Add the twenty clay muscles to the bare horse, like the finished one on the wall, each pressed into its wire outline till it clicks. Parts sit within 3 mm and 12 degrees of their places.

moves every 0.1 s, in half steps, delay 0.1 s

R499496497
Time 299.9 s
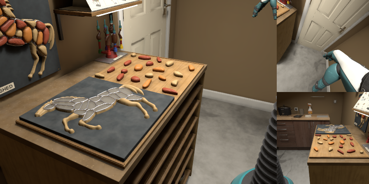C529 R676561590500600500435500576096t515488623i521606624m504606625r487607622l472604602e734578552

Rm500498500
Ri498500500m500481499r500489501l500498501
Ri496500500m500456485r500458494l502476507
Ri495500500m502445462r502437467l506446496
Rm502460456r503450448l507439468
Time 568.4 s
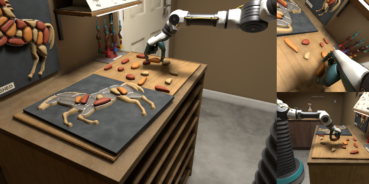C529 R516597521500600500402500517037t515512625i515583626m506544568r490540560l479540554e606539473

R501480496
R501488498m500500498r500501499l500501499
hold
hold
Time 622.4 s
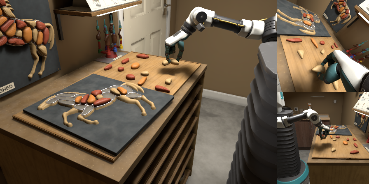C529 R537594508500600500400500493014t515526624i516564626m507545563r490543556l478542551e634556481

B503500511
B506500523
B509499537
B512499549
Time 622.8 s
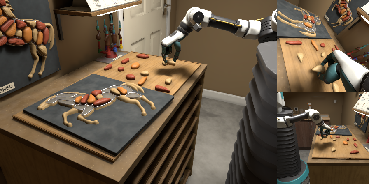C529 R530594505499600500401499489014t515526624i516564626m507545563r490543556l478542551e630556482

B515500559
B517500567
B519500575
B519500579
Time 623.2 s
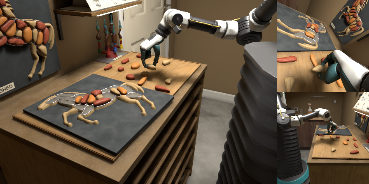C529 R504594491500600500404500472014t515526624i516564626m507545563r490543556l478542551e608556486

B520500581
B520500582
B520500580
B519500576
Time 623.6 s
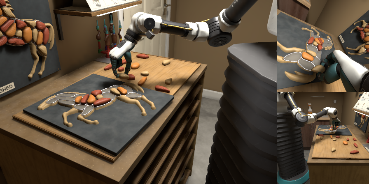C529 R474594465500600500413500450014t515526624i516564626m507545563r490543556l478542551e577556484

B518500570
B516500562
B513500552
B510500541
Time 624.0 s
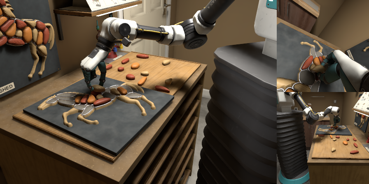C529 R454595439500600500424500435014t515526624i516564626m507545563r490543556l478542551e550556477

B507500529
B504500516
hold
hold
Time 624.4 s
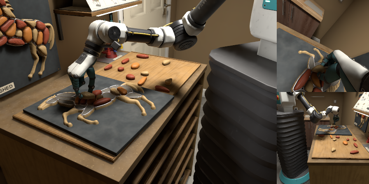C529 R448595428500600500429500429014t515526624i516564626m507545563r490543556l478542551e539556472

hold
hold
hold
R493496506500492500500
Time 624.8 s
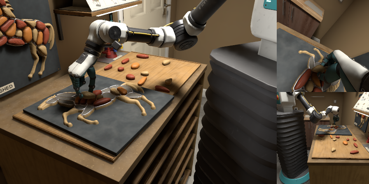C529 R448594429500600500429500429014t515526624i516564626m507545563r490543556l478542551e539556472

R486494518500484500500
R473494537502472501500
R464494548500462500500
R463496552500458500500
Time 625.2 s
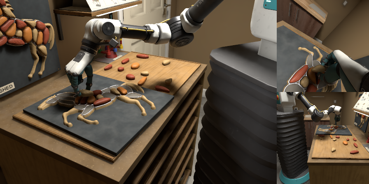C529 R445594433500600500439500421014t515526624i516564626m507545563r490543556l478542551e536553474

R465496546500462500500
R473500537500470500500
R481504527500476500500
R490506515502484501500
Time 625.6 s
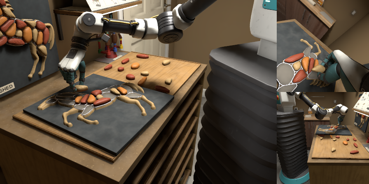C529 R438595442500600500459500409014t515526624i516564626m507545563r490543556l478542551e526548472

R497506507502490501500
R501504503
R502502501
hold
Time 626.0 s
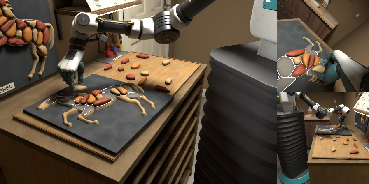C529 R437596444500600500464500407014t515526624i516564626m507545563r490543556l478542551e523548469

hold
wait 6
R504506500500498500500
R506514502500494500500
R506524502t502513497i501489497
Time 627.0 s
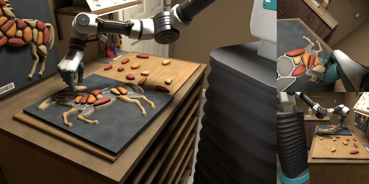C529 R437597444500600500465500406014t515526624i516564626m507545563r490543556l478542551e522548469

R504522500
R503520497
R503512499
hold
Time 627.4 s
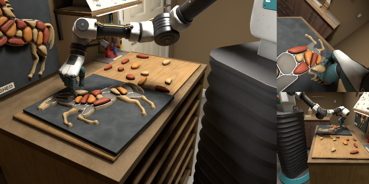C529 R438602444500600500467500406014t516526624i515565626m507545563r490543556l478542551e522549467

hold
Rt500509498i501492498
Rt500503499i500497499
Rt500499500i500501500
Rt500497500i500503500
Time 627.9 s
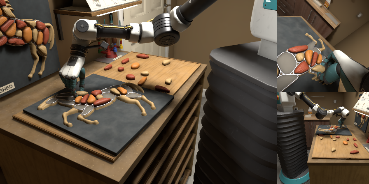C529 R438603444500600500467500406014t516526624i515565625m507545563r490543556l478542551e522549466

Rt500496500i500505500
hold
Rt500499500i500504500m500499503r500499502l500499502
Rm500498507r500497504l500499503
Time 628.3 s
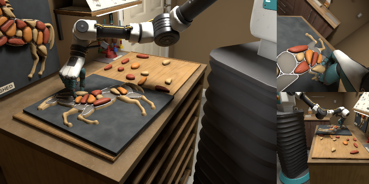C529 R438603444500600500467500406021t516522624i515569625m507545563r490543556l478542551e522549466

Rt499501500m500498507r500498506l501498506
R503484497m499500507r500499504l500500504
R503472497m499500505l500500502
R503466499m500500502r500500502l500500502
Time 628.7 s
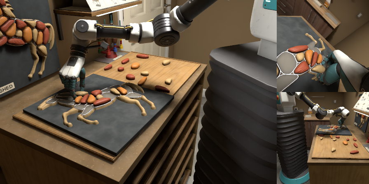C529 R438602444500600500467500406020t515522624i515571625m507543570r490540562l478540556e522549466

R503472499m500500502
R501482498r500500502
Rr500500502l501500501
Rr500500502l501500501
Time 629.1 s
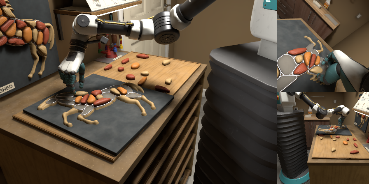C529 R438598444500600500467500406020t515522624i515572625m506543574r490540564l478540558e522548468

R503496499r500500502
Rl500499501
R507496494497500501500
R511494487490500503500
R516492481487500506500
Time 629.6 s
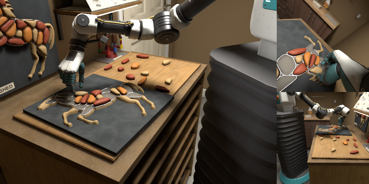C529 R438597444500600500467500406020t515522624i515572625m506543574r490540566l479539559e522548469

R519492477485500505500
R519498479488500504500
R511504487
R507514494497500501500
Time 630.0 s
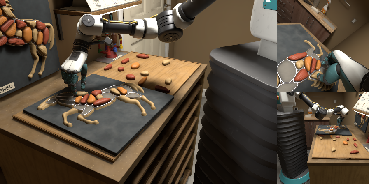C529 R440597440497600491467491406020t515522624i515572625m506543574r490540566l478539559e526547473

R501528496
R499518497
R493494497
R481486495
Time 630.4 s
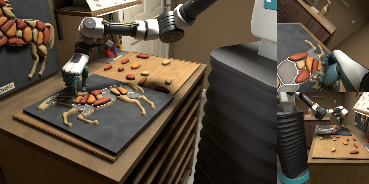C529 R441599440496599491467490406020t515522624i515572625m506543574r490540566l478539559e527548472

R462488492
R465506491
R479526492
R501518496
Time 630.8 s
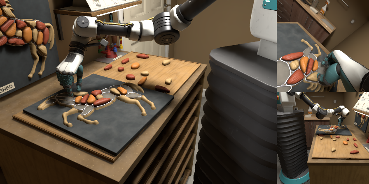C529 R435598439497599490467489406020t516522624i515572625m506543574r490540566l478539559e521548467

R515498499
R498498499t498499501i500501500
hold
Rt500498501
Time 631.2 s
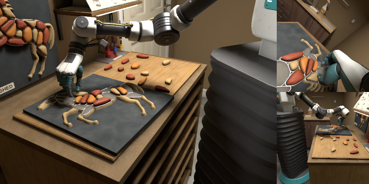C529 R436598439497600491467490406020t515523624i515572625m506543574r490540566l478539559e521548466

R501500498t498498500
Rt497499500
R503500499502500501500
R501494498507500498500t496499500
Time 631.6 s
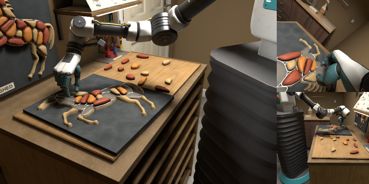C529 R434598439497599490467490406022t517521625i515573626m506543574r490540566l478539559e520548465

R504490501511500498500
R509490510514500497500
R520494521514502497500t501501500
R526498527
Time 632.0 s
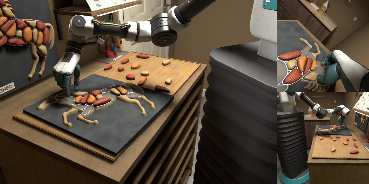C529 R434597439498600496467496406023t513520625i515573626m506543574r490540566l478539559e520549465

R526500527
R515500517
hold
hold
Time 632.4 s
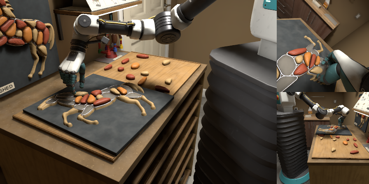C529 R438598445499600500466500406022t514521625i515573626m506543574r490540566l478539559e524548470

R501496496
hold
R507496492497502501500
R512496485493502502500
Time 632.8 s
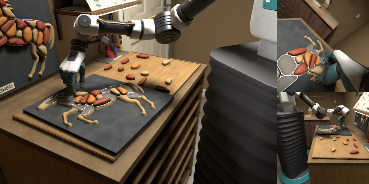C529 R438598444499600500466500406022t514521625i515573626m506543574r490540566l478539559e524548470

R515496478490500503500
R516494474490500503500
R512498479
R507504488497500501500
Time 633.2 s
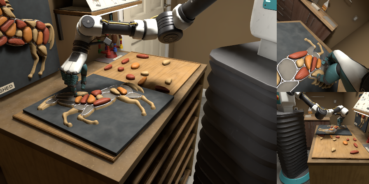C529 R440598441498600495465495406022t514521625i515573626m506543574r490540566l478539559e526548472

R502516494
R501528496
R497512497
R491492496
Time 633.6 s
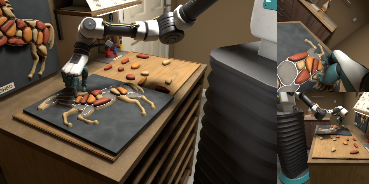C529 R441599440497600494465493406023t515520625i515573626m506543574r490540566l478539559e527549471

R477484493
R461492491t500503499
R468512490t500501500
R484528492
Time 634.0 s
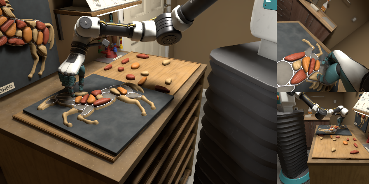C529 R437598439498600494465493406023t515520625i515573626m506543574r490540566l478539559e523549467

R503518497
R513498501t495507499
R515494501t495507499
R515496499t498506499
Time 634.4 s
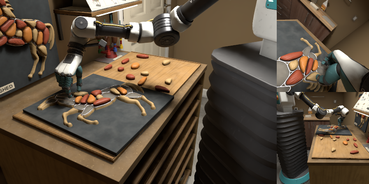C529 R436598439498600495465495406024t515519625i515573626m506543574r490540566l478539559e521549465

R513510499
R512528496t500501500
R508534497
R506534496t503499501
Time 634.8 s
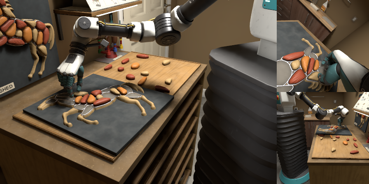C529 R437599439497600494465494406019t512524623i515573626m506543574r490540566l478539559e523549468

R503534497
Rt506497502
R503524497t506496502
R506510496t506496503
